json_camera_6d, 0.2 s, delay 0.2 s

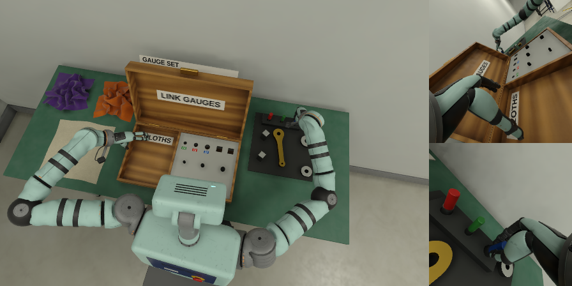R 377 -106 1160, 0 36 93, 19 -92 35, 10, tips 12 24 105, 17 46 106, 4 48 106. L -325 0 1051, 24 26 93, -90 43 11, 81, tips 13 10 103, 18 -89 104, 3 -90 105. Base. Camera 1107, 0 -36 -93
{"right": {"position": [0.377, -0.106, 1.160], "rotation": [-0.983, -0.173, 0.068, 0.186, -0.917, 0.354], "gripper": 0.010, "thumb": [0.012, 0.024, 0.105], "index": [0.017, 0.046, 0.106], "middle": [0.004, 0.048, 0.106]}, "left": {"position": [-0.325, 0.000, 1.051], "rotation": [0.369, 0.866, -0.338, -0.898, 0.426, 0.111], "gripper": 0.081, "thumb": [0.013, 0.010, 0.103], "index": [0.018, -0.089, 0.104], "middle": [0.003, -0.090, 0.105]}, "base": [0.000, 0.000, 0.000]}

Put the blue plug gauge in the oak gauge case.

{"right": {"position": [0.378, -0.110, 1.149], "rotation": [-0.983, -0.173, 0.069, 0.186, -0.916, 0.354], "gripper": 0.000, "thumb": [0.015, 0.046, 0.097], "index": [0.017, 0.030, 0.099], "middle": [0.004, 0.041, 0.102]}, "left": {"position": [-0.325, 0.001, 1.051], "rotation": [0.369, 0.866, -0.338, -0.898, 0.426, 0.111], "gripper": 0.081, "thumb": [0.013, 0.010, 0.103], "index": [0.018, -0.089, 0.104], "middle": [0.003, -0.090, 0.105]}, "base": [0.000, 0.000, 0.000]}
